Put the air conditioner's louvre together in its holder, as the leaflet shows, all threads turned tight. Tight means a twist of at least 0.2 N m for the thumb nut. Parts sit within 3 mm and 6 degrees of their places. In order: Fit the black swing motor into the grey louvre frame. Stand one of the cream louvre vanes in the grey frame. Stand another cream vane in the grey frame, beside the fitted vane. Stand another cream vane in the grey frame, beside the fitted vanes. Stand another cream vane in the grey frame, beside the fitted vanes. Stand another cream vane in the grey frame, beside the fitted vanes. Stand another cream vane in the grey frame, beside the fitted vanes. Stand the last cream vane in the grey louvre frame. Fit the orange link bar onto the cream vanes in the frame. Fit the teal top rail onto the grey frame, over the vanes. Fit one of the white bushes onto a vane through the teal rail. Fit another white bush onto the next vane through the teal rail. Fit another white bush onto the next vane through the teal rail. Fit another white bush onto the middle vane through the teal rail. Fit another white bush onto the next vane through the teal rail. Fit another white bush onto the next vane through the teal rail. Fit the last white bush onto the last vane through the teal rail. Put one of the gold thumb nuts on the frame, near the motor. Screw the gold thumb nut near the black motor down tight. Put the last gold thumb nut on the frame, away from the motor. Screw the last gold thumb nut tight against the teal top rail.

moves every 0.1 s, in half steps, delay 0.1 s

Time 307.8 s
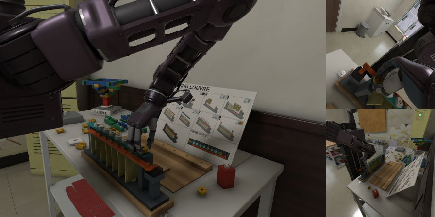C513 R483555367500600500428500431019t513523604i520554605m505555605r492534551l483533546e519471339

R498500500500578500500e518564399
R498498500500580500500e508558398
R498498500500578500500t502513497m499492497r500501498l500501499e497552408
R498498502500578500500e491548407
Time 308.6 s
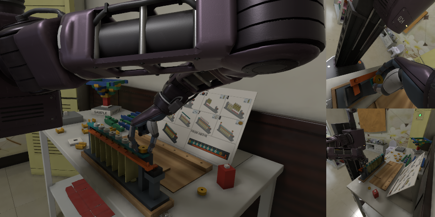C513 R483555367500600500404500527019t513523604i520554605m505555605r492535548l482534543e520491303

hold
Rr500501500
hold
R498498502500498500500t501507499i499496499m500496499
R498500502500496500500t499500500i500499500m500500501r500499500
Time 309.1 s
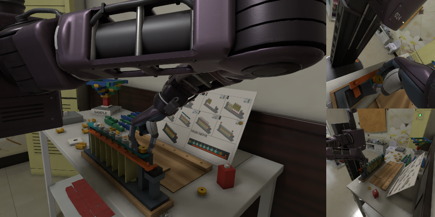C513 R483555367500600500405500532019t513523604i520554605m505555605r492536547l482535543e520491301

R500500502500470498500t500498500i500502500m500502500
R500500500500424498500t500496500i500504500m500504500
R498500502500388500500i500504500m500504499e526486606
R498500502498372500500e518472629
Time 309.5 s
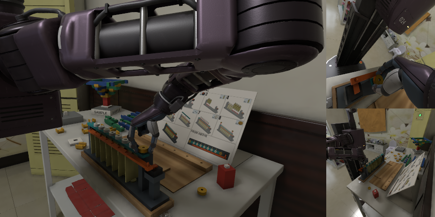C513 R483555367501600501401500510024t513520604i520557606m505557606r492535547l482535543e521491307

R498500502500368500500t500499500i500503500m500502500r500500501l500500501e504452636
R498498502500368500500r500500503l500499504e484424643
R498498502500370500500r500501504l500499503e464408642
R498498500500370498500m501501500r500499505l501498503e446406631
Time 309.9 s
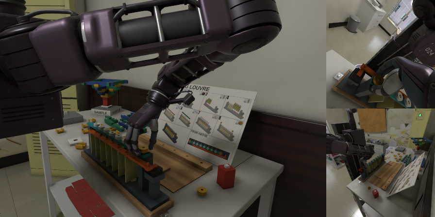C513 R483555367500600501429500430030t513518604i520560606m505560605r492535548l482534544e523482333

R498498500500370498500r500500503l501499504e435418616
R498498500500372500500r500500503e432436598
R496498500498398500500r500500502
R496500500498446500500
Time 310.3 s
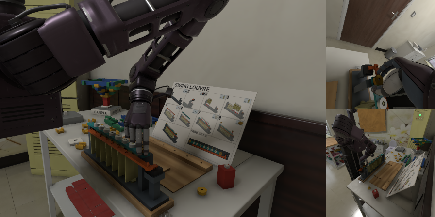C513 R483555367500600501510501401030t513518604i520561606m505561605r492535553l482533549e511466356

R498500500500482500500l500500501
Rr500499501
hold
R498498502500502500500t500505500i500494500m500495500
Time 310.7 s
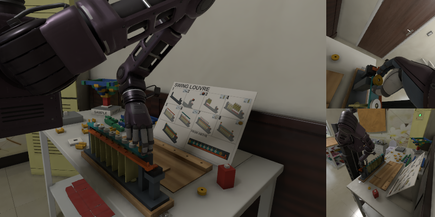C513 R483555367500600500534500406030t513518604i520561606m506561605r492534555l482533550e508464360

R498500502500504500500
R498500500500506500500t500505500i500494500m500494500
R498500500500512500500t500504500i500493500m500494500
R498500500500520500500t500499500i500493500m500494500
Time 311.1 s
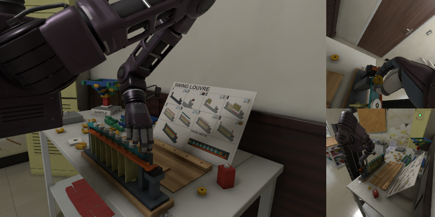C513 R483555367500600500532500405022t513521605i520555606m506556606r492534555l482533550e509464360

R498500500500542500500t500505499i499497499m500497499e509502482
R496500502500562500500t501514496i498495497m499495497r500500498l500500498
R496500504500576500500t502522493i498492496m499492495
R496500502500578500500t503522492i498490496m499490495r500500497l501500498e523510455
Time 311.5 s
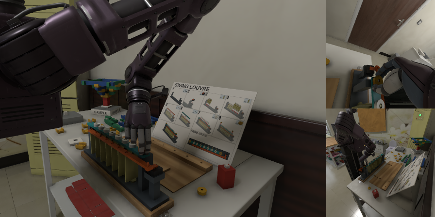C513 R483554367500600500507500400020t512521605i520553606m506555606r492534555l482533550e511465356

R498498500500580500500t502520493i498488496m500488495l501501498
R496498502500578500500r500500498
R498498502500578500500r500500498l500500498e532530430
R498498502500578500500r500500498l500500498e535544416
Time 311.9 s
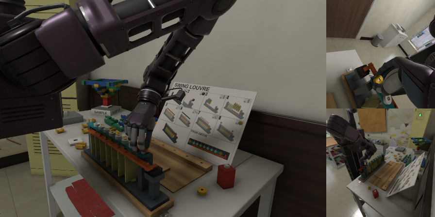C513 R483555367500600500455500411018t513524604i520553605m506555605r492534552l483534547e515467347

R498498502500578500500e534556406
R496498502500578500500r500500498l500500498e528562401
R496498502500578500500e520566399
R496498502500578500500e510566398
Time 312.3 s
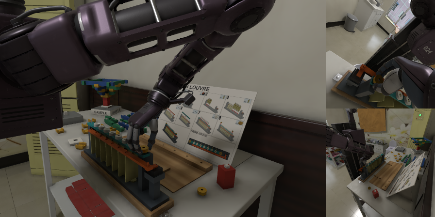C513 R483555367500600500416500446018t513523604i520553605m506555605r492534550l482533545e522477330

R498498502500578500500r500501499l500501499e500558402
R498498502500578500500
R498498502500578500500e483536413
R498498500500572500500
